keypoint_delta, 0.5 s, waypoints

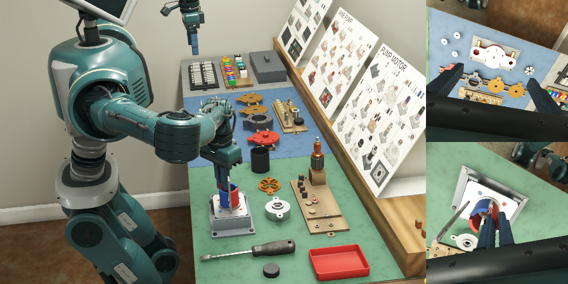R -32 747 1238, 0 100 0, -68 0 73, 8. L -110 542 1814, 0 100 0, -16 0 99, 110. Base. Camera 845, -3 45 89, 100 8 0

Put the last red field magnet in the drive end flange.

R501490500496499503502499497 L500500500 B500500500
